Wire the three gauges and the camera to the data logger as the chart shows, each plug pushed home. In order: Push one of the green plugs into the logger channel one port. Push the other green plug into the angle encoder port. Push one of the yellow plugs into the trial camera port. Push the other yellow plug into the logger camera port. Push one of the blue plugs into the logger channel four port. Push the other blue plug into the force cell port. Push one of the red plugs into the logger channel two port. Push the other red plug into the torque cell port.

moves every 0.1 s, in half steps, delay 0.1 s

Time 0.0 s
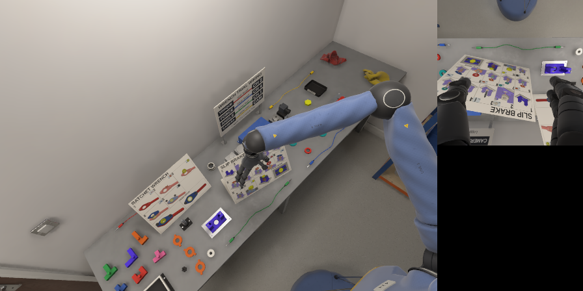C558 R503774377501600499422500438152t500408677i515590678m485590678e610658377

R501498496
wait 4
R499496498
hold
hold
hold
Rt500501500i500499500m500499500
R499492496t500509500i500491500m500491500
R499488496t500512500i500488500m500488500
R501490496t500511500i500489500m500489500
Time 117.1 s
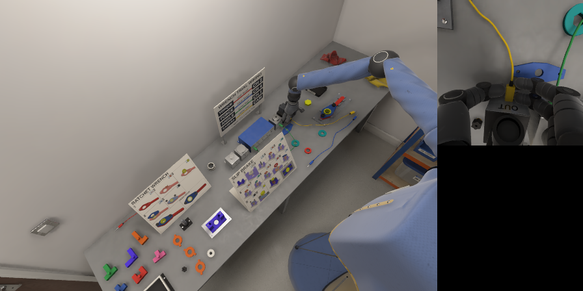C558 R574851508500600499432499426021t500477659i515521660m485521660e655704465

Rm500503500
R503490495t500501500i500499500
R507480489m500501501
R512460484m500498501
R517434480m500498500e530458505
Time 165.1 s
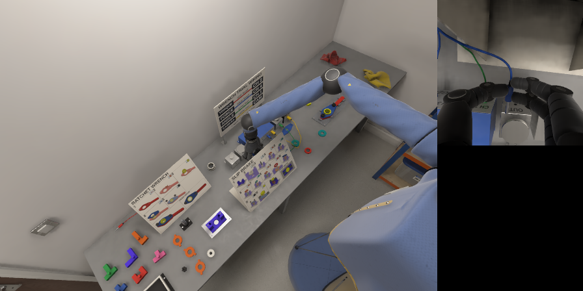C558 R507841432506600494429500429003t500486658i515510659m485513660e597702445

R488540481508496508500
R491526485505498505500
R496512493503498503500
hold
hold
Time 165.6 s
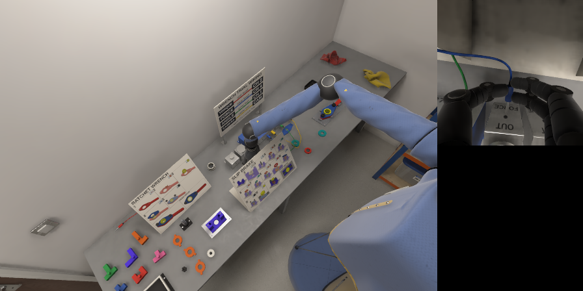C558 R504850428501600499432500427003t500486658i515510659m485513660e596708443

hold
hold
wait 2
R496498501498500500500
R493496504
R492496506499500498500
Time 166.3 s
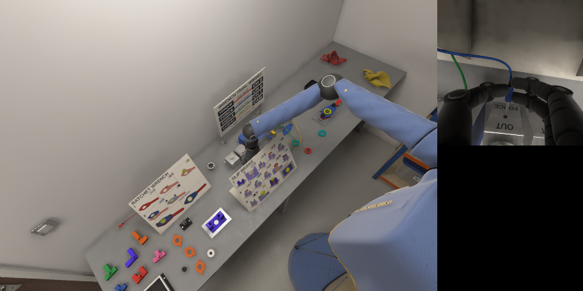C558 R504850428501600498432500427003t500486658i515510659m485513660e595708443

R495498505497500497500
hold
R500498500
hold
hold
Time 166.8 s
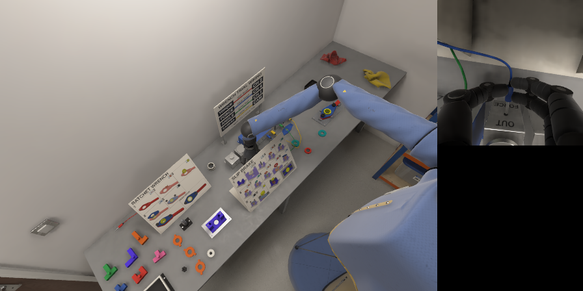C558 R503850430502600497432499427003t500486658i515510659m485513660e594709442

hold
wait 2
R496500499499500498500
R495502503
R495502503499500498500
R495500505
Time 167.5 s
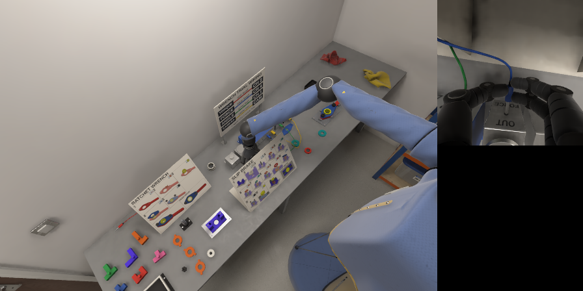C558 R502851430503600496432499427003t500486658i515510659m485513660e593709442

R493498504
R493494504
R490494506
R490496508
hold
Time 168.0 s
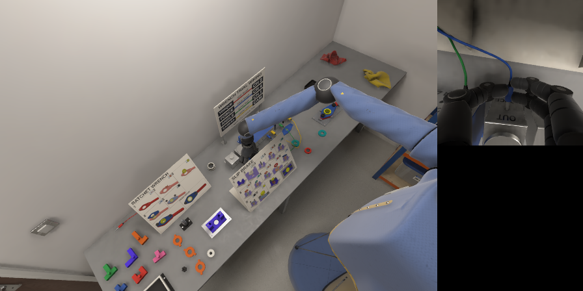C558 R500851433504600495432499427003t500485658i515510660m485512660e591710440

hold
hold
R493496504
R487496509
R484494513
R485496511501500502500
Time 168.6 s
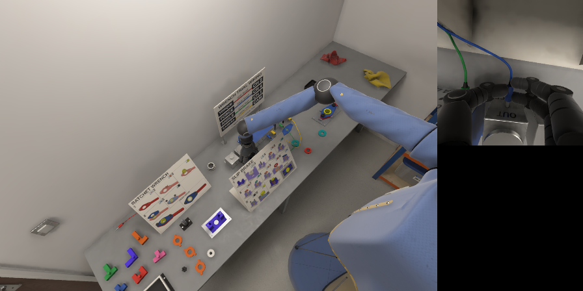C558 R499851434504600495432499427003t500485658i515510660m485512661e590710439

R484494513506498508500
R484494515512494511500e505488505
R484496513512494509500t500518489i500486492m500483491
R484496513510496509500
R485496511
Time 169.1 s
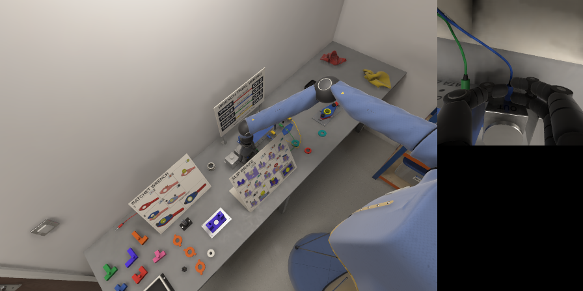C558 R496851436499600501434500425003t500485659i515510659m485511660e591708440

R484496515
hold
R484496515
hold
hold
R490496508
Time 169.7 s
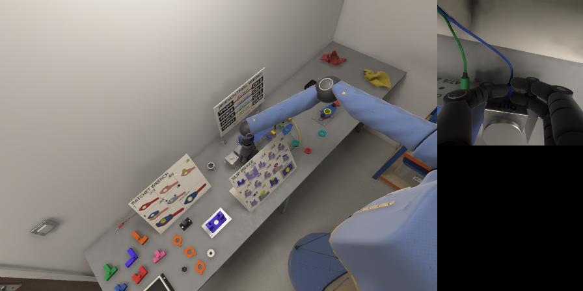C558 R496851436497600503435500424003t500485659i515510659m485511661e592708440

R496496501
R499496498
R501496496
hold
Rt500519487i500485492
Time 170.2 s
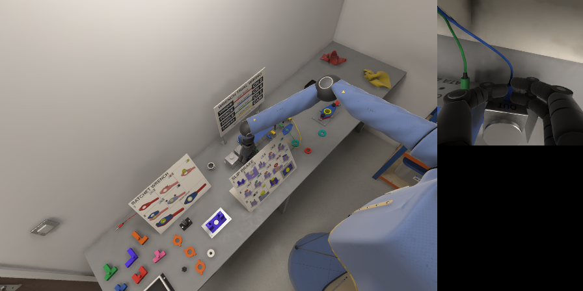C558 R496851436496600503435500424003t500485659i515510660m485511661e593708441

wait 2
Rt500517489i500487493m500486492
Rt500508494i500497496m500495495
Rt500497499i500507499m500506498
Rt500493500i500511500m500510499
Rt500491501i500512501m500510500
Rt500493501i500507502
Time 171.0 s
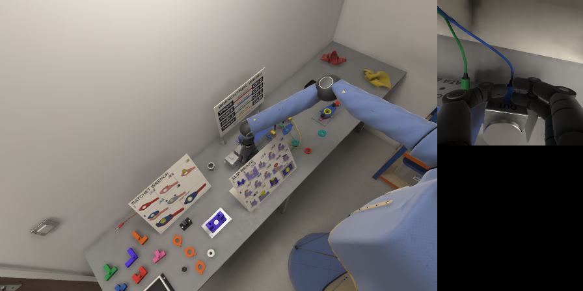C558 R496850436496600503435500424010t500483658i515515659m485515659e593708441

Rt500498500m500503501
hold
Ri500499500m500499500
hold
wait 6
R501486496i500501500m500501500
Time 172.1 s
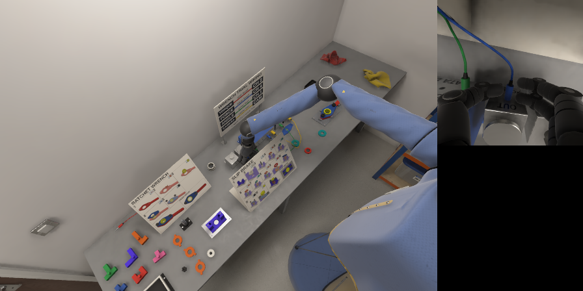C558 R496850436496600503435500424021t500477659i515521660m485521660e593708441

R501470494
R504444493499500498500
R504424493495504495500e495456503
R500404494495516495500e495448503
R496388491495528495500e501450504
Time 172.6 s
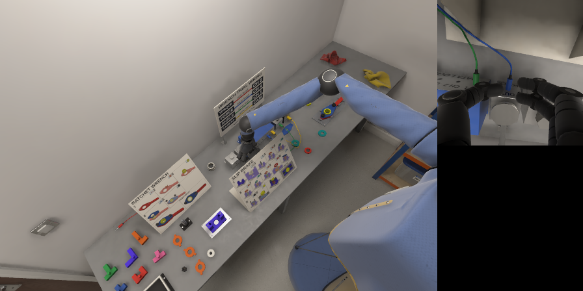C558 R497837435498600502433500426022t500477659i515522660m485522660e594700443

R496384493497538497500
R494384492499542498500e505448503
R496396493500538498500e500440498
R496414493499532498500e496436493
R495440495498524500500e494454492
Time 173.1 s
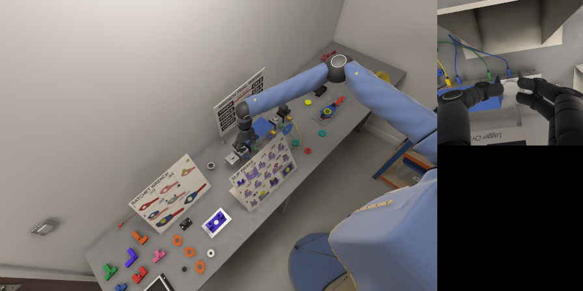C558 R496805434500600500410500456022t500477659i515522660m485522660e598680445

R497464495500514500500
R499484496500506498500
hold
R499498498
hold
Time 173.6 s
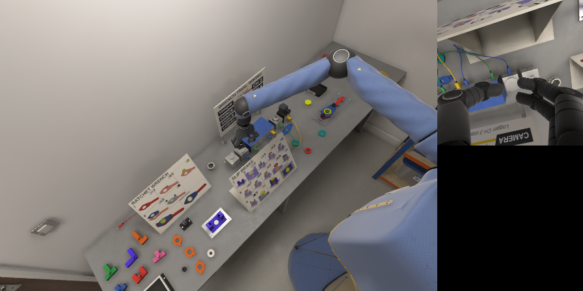C558 R496801433500600500408500462022t500477659i515522660m485522660e597677444

hold
B501504502
B502511505
B504518508
B505525511
B506531515
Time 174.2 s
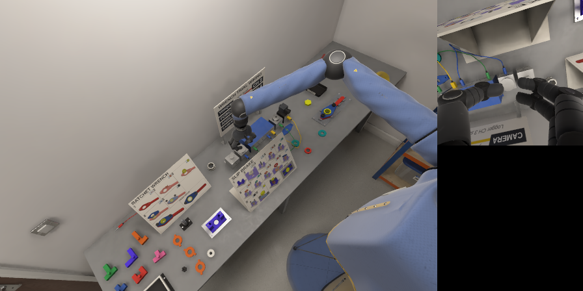C558 R487801429500600500408500460022t500477659i515522660m485522660e585677441

R499498496500500500500 B508538518
B509545521
B510550523
B511554525
B512559528
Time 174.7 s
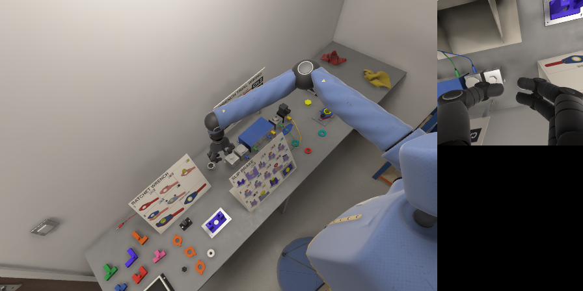C558 R457801412500600500411500454022t500477659i515522660m485522660e557677432

B512563530
B513566531
B513567532
B513569533
B514570532
